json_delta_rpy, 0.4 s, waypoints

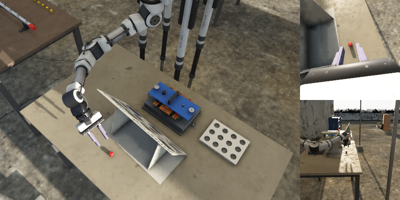R 865 246 901, 5 67 -74, 100 -8 0, 36. Base. Camera 1097 677 1839, -47 -35 -81, -64 77 3

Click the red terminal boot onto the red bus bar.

{"arm": {"position": {"x": -2.3, "y": 41.6, "z": -54.9}, "rotation": {"roll": 2.6, "pitch": -0.3, "yaw": 4.8}}}
